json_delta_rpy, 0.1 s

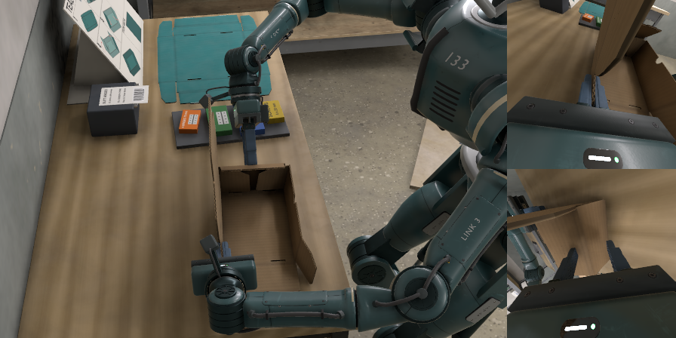R 471 -71 75, 1 65 -76, 1 -76 -65, 54. L 552 145 41, -2 -95 -32, -100 2 2, 3. Base. Camera 586 1024 970, -8 -76 -64, -99 12 -2

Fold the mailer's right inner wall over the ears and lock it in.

{"right": {"position": {"x": 0.1, "y": 3.0, "z": -1.3}, "rotation": {"roll": -3.6, "pitch": -1.1, "yaw": 0.0}, "grip": 0.46}, "left": {"grip": 0.00}}
